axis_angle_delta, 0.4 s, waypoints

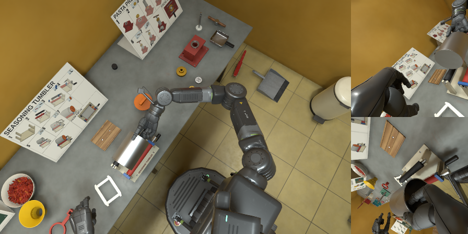R 478 -53 238, -3 98 18, 0 18 -98, 0, tips 15 38 124, 22 52 124, 6 50 124, -10 43 56, -22 42 51. L 452 255 240, 38 -26 -89, -74 50 -46, 25, tips 15 -19 124, 15 -75 125, 6 -44 74, -10 -40 66, -21 -39 60. Base. Camera 213 5 1225, 17 -23 -96, -82 -58 -1

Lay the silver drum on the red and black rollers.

right position: 0.0 0.6 -1.3; rotation: 0.84 0.04 -0.55 2.4; thumb: 0.1 3.7 -2.1; index: -0.3 -1.7 -0.8; middle: -0.1 -1.9 -1.3; ring: 0.0 -0.1 0.0; little: 0.1 0.0 0.0
left position: 0.0 0.0 0.0; rotation: 0.26 -0.97 0.01 0.1; gripper: 2.5; thumb: 0.0 0.0 0.0; index: 0.0 0.0 0.0; middle: -0.1 0.0 0.0; ring: 0.0 0.0 0.0; little: 0.0 0.0 0.0
base: 0.0 0.0 0.0
